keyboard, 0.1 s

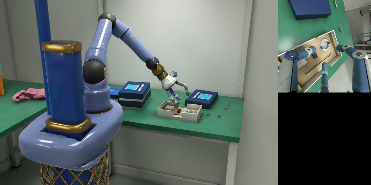R 226 570 1554, 62 77 -12, 22 -31 -92, 62, tips 0 -36 146, 38 22 146, -32 19 147. Base. Camera 1463, 0 32 95, 100 1 0

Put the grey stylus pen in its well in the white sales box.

> x1 B 1 -4 0.0
